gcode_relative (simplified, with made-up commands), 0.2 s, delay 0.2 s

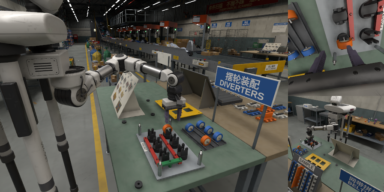R 709 -39 112, 1 1 -100, -100 -3 -1, 59. Base. Camera 350 -702 534, 27 89 -36, 96 -29 -1

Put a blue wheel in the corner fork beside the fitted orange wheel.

G91 G1 X41.9 Y5.2 Z-7.1 A-0.1 B0.2 C1.1 S62.6
